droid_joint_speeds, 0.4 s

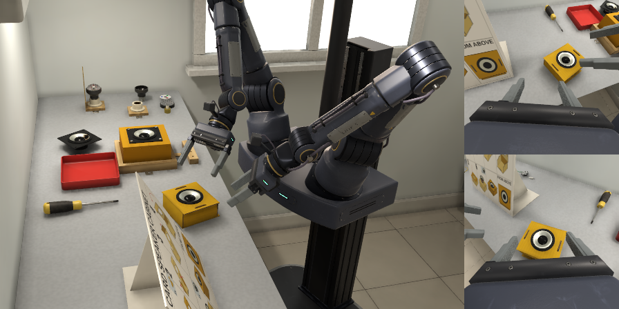R joints -18 22 9 142 32 -34 139, 411 -46 134, 73 31 -61, 40 -92 0, 100. L joints 53 17 57 137 -27 2 157, 408 123 135, 53 -49 -70, -68 -73 0, 70. Torso joints 513. Base. Camera 1112 1029 854, -53 -70 -47, -81 58 5

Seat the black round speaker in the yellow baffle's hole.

[-0.22, -0.57, -0.07, 0.15, 0.65, 0.32, -0.52, 0.09, -0.01, 0.01, -0.01, -0.01, 0.00, 0.00, 0.00, 0.36, 0.000, 0.000, 0.000, 0.000]
